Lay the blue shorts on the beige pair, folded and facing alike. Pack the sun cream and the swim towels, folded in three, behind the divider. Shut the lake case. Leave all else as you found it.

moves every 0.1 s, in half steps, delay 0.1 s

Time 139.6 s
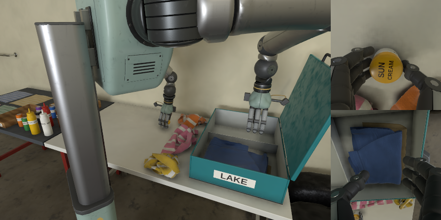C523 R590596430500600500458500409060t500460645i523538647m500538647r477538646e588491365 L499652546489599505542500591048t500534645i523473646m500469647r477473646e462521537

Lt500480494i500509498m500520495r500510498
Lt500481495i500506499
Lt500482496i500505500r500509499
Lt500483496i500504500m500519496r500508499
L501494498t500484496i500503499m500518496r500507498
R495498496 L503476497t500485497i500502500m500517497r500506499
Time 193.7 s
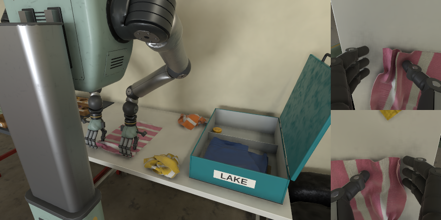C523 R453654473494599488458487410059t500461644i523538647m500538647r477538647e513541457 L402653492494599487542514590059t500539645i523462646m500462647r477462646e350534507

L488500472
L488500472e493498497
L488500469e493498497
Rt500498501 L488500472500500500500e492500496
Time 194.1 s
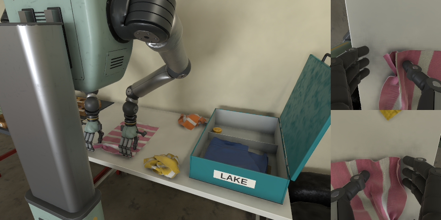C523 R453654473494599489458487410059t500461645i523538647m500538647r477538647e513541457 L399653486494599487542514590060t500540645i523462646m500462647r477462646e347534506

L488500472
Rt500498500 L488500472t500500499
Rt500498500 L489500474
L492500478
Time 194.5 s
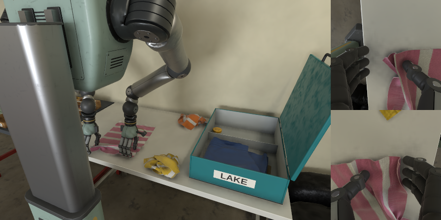C523 R453654473494599489458487410059t500461645i523538647m500538647r477538647e513541457 L396653481495599488542513590060t500540645i523462646m500462647r477462646e345534504

L494498485
L496498491
hold
Rt500497500 Lt500500501
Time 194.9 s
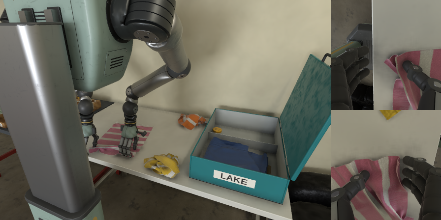C523 R453654473494599489458487410059t500461645i523538647m500538647r477538647e513541457 L395654477494599488542514590060t500540644i523462646m500462647r477462646e343535503

hold
Rt500501500i500498500m500498500r500498500 Lt500498501i500502500m500502500r500502500
R503498498t500505500i500495500m500495500r500495500 L502492499502500499500t500494500i500505500m500505500r500505500
R503492498t500509500i500491500m500491500r500491500 L502484499504498499500t500491500i500508500m500509500r500508500
R501484497t500511500i500490500m500495500r500489500 L502478499506496498500t500489500i500510500m500510500r500510500
R501478497t500505500i500495500m500494500r500495500 L502476499508496497500t500496500i500502500m500502500r500502500
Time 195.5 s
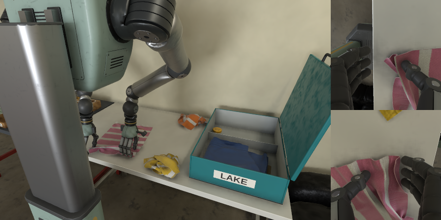C523 R453653473494599488458487410052t500464645i523534647m500533647r477534647e513540457 L395652478495599489541512590052t500536645i523466647m500466647r477466646e342534503

R501478494503500498500t500505500i500496500m500495500r500495500 L504476502509494496500i500501500m500501500r500501500
R500480493508500497500t500503499i500498499m500497499r500498499 L507478507509490496500t500498500i500502500m500503500r500502500
R499484491509500496500t500509498i500495499m500495499r500495499 L511482509509490496500t500496499i500502500m500503499r500502500
R502488492509500496500t500501500i500499500m500499500r500499500 L512486511508492497500t500491498i500504499m500505499r500504499
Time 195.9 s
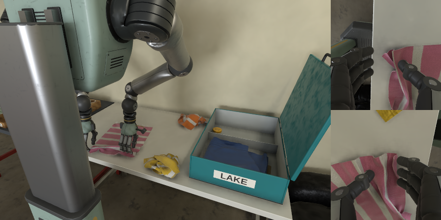C523 R453649472495599491458490410039t500471645i523527647m500527647r477527647e515538458 L396647479498600495537505593043t500531645i523470647m500471647r477470647e339531502

R502490492508500497500t500503500i500498500m500497500r500498500 L511490509506492498500t500498500i500502500m500502500r500502500
R500492493508500497500t500498501i500501500m500501500r500501500 L508492509506494498500t500497500i500502500m500502500r500502500
Rr500501500 L505496504t500502501m500500501
Ri500501500m500501500 L502498499500498500500
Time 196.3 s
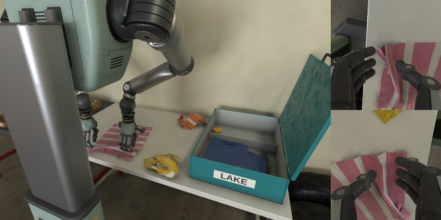C523 R453647471498600497458496409034t500474644i523525646m500525646r477525646e516538458 L398645482500600500532500595034t500526644i523473646m500474646r477473646e338531502

hold
hold
hold
R510482500502498499500t500498500i500502500m500502500r500502500e506482508 L512486504t500502500i500498500m500498499r500499500
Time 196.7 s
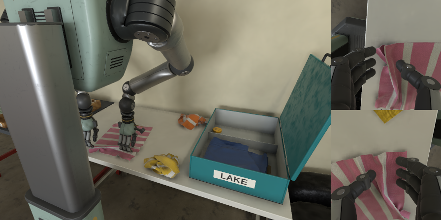C523 R453647471498600497458497409036t500473645i523526646m500526646r477526646e516538458 L398645482500600500531500595035t500527645i523474646m500474647r477474646e338531502

R522464507 L524472510r500498500
R535456515503496498500t500498500 L539464517t500502500
R545456523505494497500 L551464525m500499500
R555466530504494499500 L560474534
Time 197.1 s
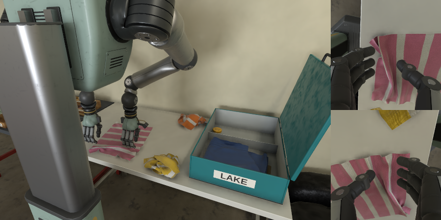C523 R458640474500600499460499408039t500471645i523528646m500528646r477528646e519533459 L404639485501600500531500595039t500529645i523472646m500472646r477472646e341530505

R561484536500494500500 L563488542e559500529
R563496539500494500500 L564496543500498500500e561502526
R566500542500494500500 L563500546e561504521
R566502539500494500500 L563502546
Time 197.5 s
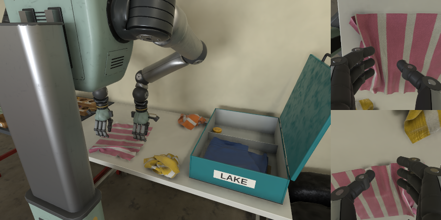C523 R472637482500600500464500407040t500471645i523528646m500528646r477528646e528526458 L418637495500600500530500595039t500529645i523472646m500472646r477472646e353530511

R565504540500494500500 L565502545500498500500
R566504539500494500500 L565500545
R566502539502494499500 L565500545
R561502536502494499500 L557502541503498501500
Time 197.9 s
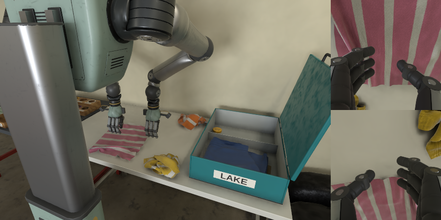C523 R486638492500600500469500405040t500471645i523528646m500528646r477528646e534523456 L432638506500600499529500596040t500529645i523472646m500472646r477472646e366531514

R553502531500496500500 L552502537
R543502526500496500500 L543500531
R534500520 L533500523
R518500509 L518500512
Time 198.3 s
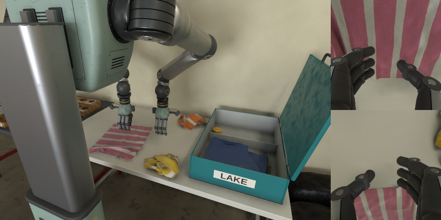C523 R497638499500600500472500404040t500471645i523528646m500528646r477528646e536521455 L443638514500600500528500596040t500529645i523472646m500472646r477472646e377532515

R506498501
hold
hold
hold
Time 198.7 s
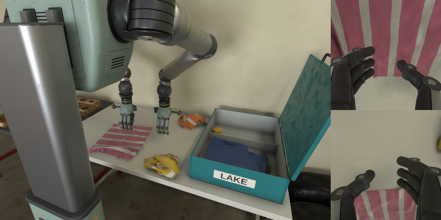C523 R499638500500600501472501404040t500471645i523528646m500528646r477528646e537521455 L444639515500600501528499596040t500529645i523472646m500472646r477472646e380532515

hold
hold
R499500498
hold
R498498497
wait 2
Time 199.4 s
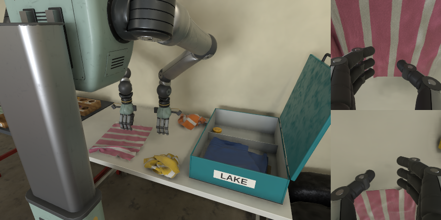C523 R498638500500600501472501404040t500471645i523528646m500528646r477528646e537521455 L444639515500600501528499596040t500529645i523472646m500472646r477472646e379532515

B502503501
B508512501
B517524502
B524535504
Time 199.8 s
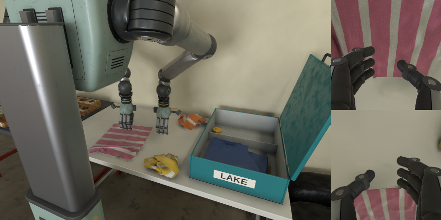C523 R497638501500600501472501404040t500471645i523528646m500528646r477528646e535521458 L443638516500600501528499596040t500529645i523472646m500472646r477472646e378532517

B529542505
B532546505
B532547505
L503496493500500500500 B529543505
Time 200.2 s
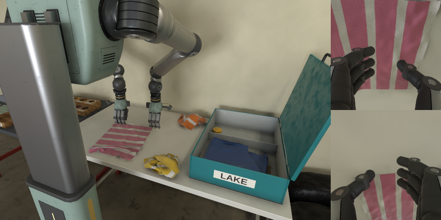C523 R484639521500600500474500404040t500471645i523528646m500528646r477528646e523521477 L430639536500600500527500596040t500529645i523472646m500472646r477472646e366532534

B523533504
L503494491 B517524503
B508512501
hold
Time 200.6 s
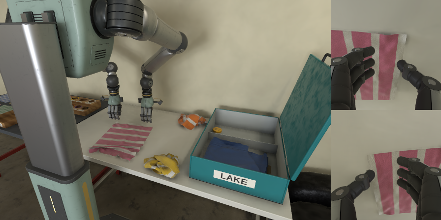C523 R473638538500600500475500403040t500471645i523528646m500528646r477528646e513521494 L418639552500600500525500597040t500529645i523472646m500472646r477472646e354532550

hold
hold
hold
hold
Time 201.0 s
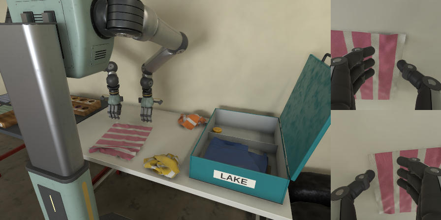C523 R473638538500600501475501403040t500471645i523528646m500528646r477528646e513521495 L419638551500600501525499597040t500529645i523472646m500472646r477472646e354532550

hold
hold
hold
hold
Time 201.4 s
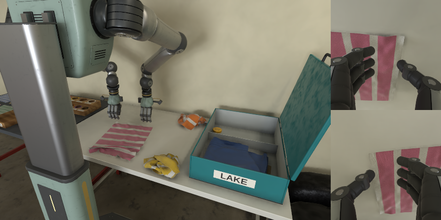C523 R473638539500600500475500403040t500471645i523528646m500528646r477528646e512521495 L418639552500600500525500597040t500529645i523472646m500472646r477472646e354532550

R501512502 L498512501
R500528507498498501500 L494526506498498501500
R498540511 L494538509
R499546513497498499500 L493544512498498501500
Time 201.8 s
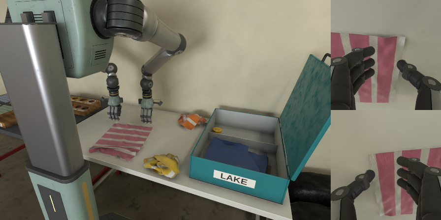C523 R473641539500600500475500403040t500471645i523528646m500528646r477528646e510523496 L418642553500600500525500597040t500529645i523472646m500472646r477472646e354533550

R499548510 L493548507
R502544506500498500500 L493544504500498500500
R501538502 L497536502
R500528500 L500528500
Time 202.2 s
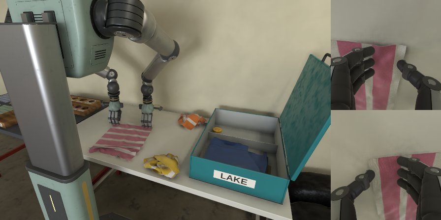C523 R473652542500600498477498403040t500471645i523528646m500528646r477528646e503530497 L416652555499600498523502597040t500529645i523472646m500472646r477472646e357538548

R501514497 L501514497
hold
hold
Rt500499501r500501501
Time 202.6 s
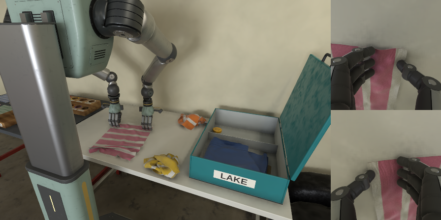C523 R473655543500600499477499403039t500471645i523528646m500528646r477528646e501532497 L416655555499600499523501597039t500529645i523473646m500473646r477472646e358539547

Rt500501501i500499501m500499501r500499501 Lt500499501i500501501m500501501r500501501
Rt500504500i500496500m500496500r500496500 Lt500496500i500504500m500504500r500504500
R499508496t500505500r500495500
Ri500495500m500495500r500495500 Lt500495500i500505500m500505500r500505500
Rt500505500m500496500r500496500 Li500504500m500504500r500505500
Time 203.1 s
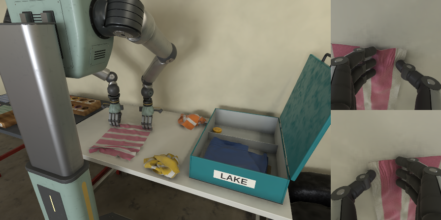C523 R473655543500600499477499403035t500473645i523525646m500525646r477525646e501532497 L416655555499600499523501597034t500527645i523475646m500475646r477475646e358539547

Rt500505500i500496500m500496500r500496500 Lt500496500i500504500m500504500
Ri500496500m500496500r500496500 Lt500496500i500504500m500504500r500504500
Rt500505500m500496500r500496500 Lm500504500r500504500
Ri500496500m500496500r500496500 Lt500496501i500504501m500504501r500504501
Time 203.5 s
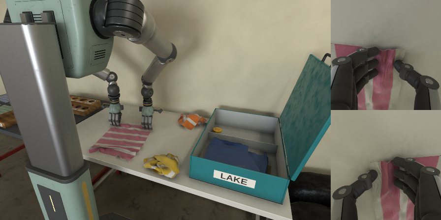C523 R473655543500600500477500403027t500476645i523520646m500520646r477520646e501532497 L417655555500600499523501597025t500523644i523480646m500480646r477480646e358539547

Rt500505500m500496500r500496500 Lm500504501r500504501
Ri500497501m500496501r500496501 Lt500496500i500504500m500504500r500504500
Rt500505500i500497501m500496501r500496501 Lt500495500i500505500m500505500r500506500
Ri500496500m500496500r500496500 Li500505500m500505500r500506500
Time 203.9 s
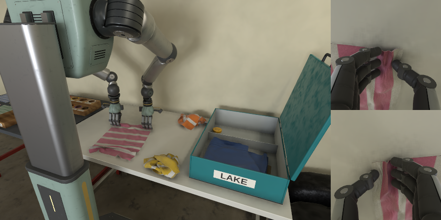C523 R473655543500600500477500403019t500479645i523517646m500516646r477516646e501532497 L417655555500600499523501597017t500520645i523484646m500484647r477484647e358539547

Rt500505500i500496500m500495500r500495500 Lt500496500i500504500m500505500r500505500
R502508496t500504500i500496500m500495500r500495500 Lt500496500i500504500m500505500r500505500
Rt500504500 Li500504500m500505500r500505500
Rt500504500i500496500m500496500r500496500 Lt500497500i500504500m500504500r500505500
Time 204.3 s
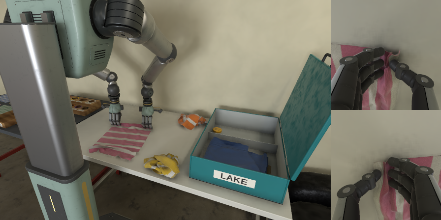C523 R473655543500600499477499403010t500483645i523512646m500511646r477510646e501532497 L417655555500600499523501597007t500515644i523489646m500490646r477491646e358539547

Rt500504500m500495500r500496500 Lt500497500i500504500m500504500r500505500
Rt500505500i500496500r500496500 Li500504500m500505500r500505500
Rt500505500i500496500m500495500r500496500 Lt500501501i500504501r500505500
Rt500505500m500495500r500496500 Li500504501m500505500r500505500
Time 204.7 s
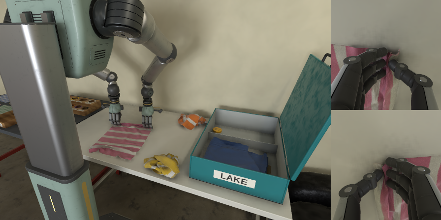C523 R473655543500600500477499403004t500486645i523508646m500507646r477506646e501532497 L417655555500600499523501597003t500514645i523494646m500493647r477495647e358539547

Rt500505500i500496500m500495500r500496500 Li500504500m500499500
Rt500505500i500496501m500495500r500495500 Lt500497499i500501499m500502499r500502499
Rt500501500m500500499 Lt500492497i500503498m500504498r500504498
Ri500495500m500500499 Lt500488495i500504497m500507497r500506497
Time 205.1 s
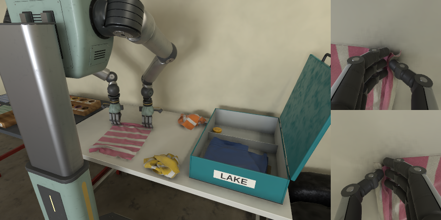C523 R473655543500600500477500403001t500487646i523504647m500505647r477502647e501532497 L417655555500600499523501597002t500514645i523497646m500494647r477498647e358539547

Rt500507497i500498499m500495498r500498499 Lt500487495i500505498m500508497r500506497
Rt500511496i500497498m500492498r500497498
Rt500515494i500496497m500490497r500495497
hold
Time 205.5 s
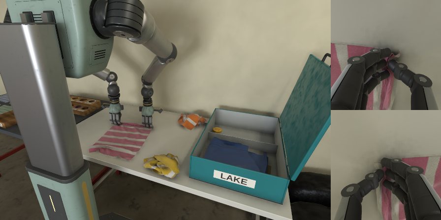C523 R473655543500600500477500403000t500488645i523500646m500506647r477499646e501532497 L417655555500600499523501597001t500513644i523500645m500494646r477502645e358539547

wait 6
L497506495
hold
R502506492 L498504497
hold
hold
R500504493 L497502495
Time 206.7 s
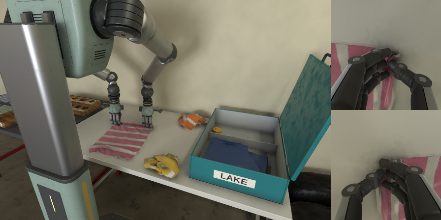C523 R473655543500600499477499403000t500489645i523498644m500506647r477497645e501532497 L417655555500600499523501597001t500512644i523500645m500494646r477502645e358539547

hold
R501504494
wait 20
R501502494 L499500498
R504490499 L502488506
R509476506500504500500 L505476516500502500500
R512464514502506499500 L511464528502506499500
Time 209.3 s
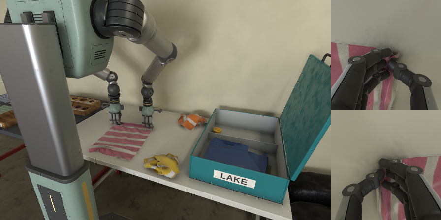C523 R473654543500600499477499403000t500489645i523498644m500507648r477497645e501532497 L417654556499600499523501597000t500512644i523501645m500494647r477503644e358539547

R514462517502506499500 L516460535502508499500
R520470523502510499500m500488495 L524468544503510501500m500510496r500502499
R520480527500514500500 L528482551503512501500
R521488529500514500500 L531488554500512500500
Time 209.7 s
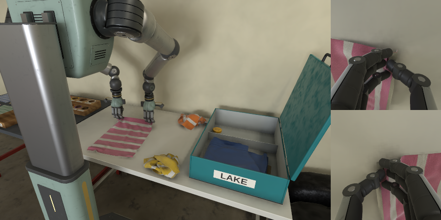C523 R476647547500600500472500404000t500490645i523498644m500508648r477497644e504527497 L421647564500600500529500596000t500510644i523502644m500493647r477503644e361534549

R523492528500512500500 L531490554500512500500
R522496531500510500500 L531494554500512500500
R523498535500508500500 L531496554500510500500
R524502537500508500500 L527500552501506502500
